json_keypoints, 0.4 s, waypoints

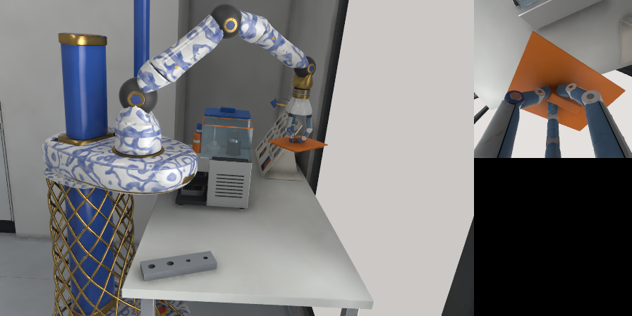R 440 388 1007, 0 0 -100, 37 93 0, 14, tips 0 -13 146, 14 8 146, -14 8 146. Base. Camera 815 -859 1349, -41 85 -32, 89 46 9
{"arm": {"points": [440.4, 387.7, 1126.8, 433.9, 372.4, 1006.7, 446.4, 404.0, 1006.9], "thumb": [0.0, -12.6, 145.5], "index": [13.9, 7.9, 146.3], "middle": [-14.4, 8.1, 146.0]}, "base": [0.0, 0.0, 0.000]}

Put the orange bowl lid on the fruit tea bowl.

{"arm": {"points": [371.1, 371.2, 1213.4, 362.3, 365.1, 1093.5, 376.8, 379.2, 1093.4], "thumb": [0.0, 0.0, 138.8], "index": [-5.9, -1.4, 134.3], "middle": [4.5, -1.1, 135.1]}, "base": [-0.1, -0.1, 0.000]}
